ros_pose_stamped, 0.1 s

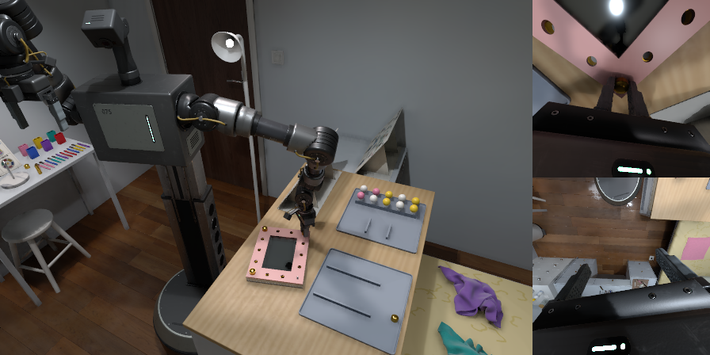R 383 -50 742, 0 0 -100, 0 100 0, 110. L -32 563 43, 0 0 -100, -88 -48 0, 22. Base. Camera 1014 683 1100, -78 -20 -59, -21 98 -6
right_pose: {position: {x: 0.3833, y: -0.0501, z: 0.7425}, orientation: {x: 0.000, y: 1.000, z: 0.000, w: 0.000}}
right_gripper: {position: 0.1100}
left_pose: {position: {x: -0.0318, y: 0.5632, z: 0.0433}, orientation: {x: -0.861, y: 0.509, z: 0.000, w: 0.001}}
left_gripper: {position: 0.0225}
base: {forward: 0.0000, left: 0.0000, turn_left: 0.000}

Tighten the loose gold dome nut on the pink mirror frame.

right_pose: {position: {x: 0.3836, y: -0.0510, z: 0.7422}, orientation: {x: 0.000, y: 1.000, z: 0.000, w: 0.000}}
left_pose: {position: {x: -0.0318, y: 0.5634, z: 0.0441}, orientation: {x: -0.854, y: 0.520, z: 0.000, w: 0.000}}
left_gripper: {position: 0.0335}
base: {forward: -0.0001, left: 0.0001, turn_left: 0.000}
